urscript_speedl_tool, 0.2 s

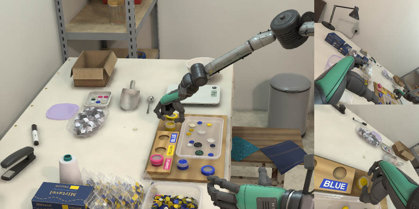R 12 872 1553, -1 100 -2, -90 0 43, 20, tips 16 22 107, 17 72 108, 6 44 72, -10 42 62, -21 41 56. L 149 638 885, -23 19 96, 97 -3 24, 96, tips 15 12 123, 21 -106 124, 4 -106 125, -13 -107 122, -28 -104 102. Camera 912, -2 46 89, 100 4 0

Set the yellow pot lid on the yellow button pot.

speedl(in_tool([-0.007, 0.001, -0.068, -0.09, 0.12, 0.40]), a=5) # right
rq_move(202) # right
set_thumb([0.000, 0.000, 0.000]) # right
set_index([0.001, -0.001, -0.005]) # right
set_middle([0.000, -0.001, 0.006]) # right
set_ring([0.000, 0.000, 0.008]) # right
set_little([-0.001, 0.000, 0.007]) # right
speedl(in_tool([0.000, 0.000, 0.000, 0.00, 0.00, 0.00]), a=5) # left
rq_move(0) # left
set_thumb([0.000, 0.000, 0.000]) # left
set_index([0.000, 0.000, 0.000]) # left
set_middle([0.000, 0.000, 0.000]) # left
set_ring([0.000, 0.000, 0.000]) # left
set_little([0.000, 0.000, 0.000]) # left
